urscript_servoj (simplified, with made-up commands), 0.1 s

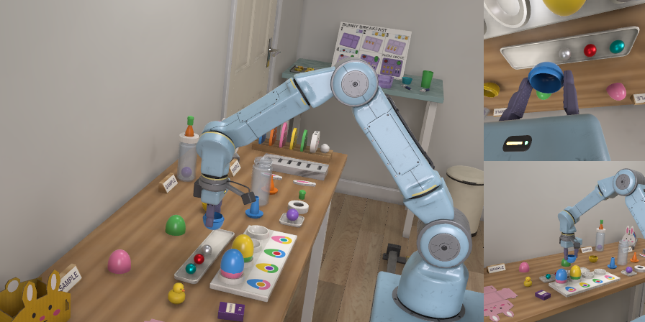R joints 0 33 12 96 -25 60 -2, 585 78 94, 1 0 -100, -3 100 0, 51. Torso joints 478. Base. Camera 210 1391 750, 22 -91 -34, -96 -27 10
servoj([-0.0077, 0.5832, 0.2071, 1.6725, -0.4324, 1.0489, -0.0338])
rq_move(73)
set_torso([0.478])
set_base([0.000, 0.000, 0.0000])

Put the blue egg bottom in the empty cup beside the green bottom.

servoj([0.0358, 0.4868, 0.2074, 1.8466, -0.3887, 0.9637, -0.0172])
rq_move(77)
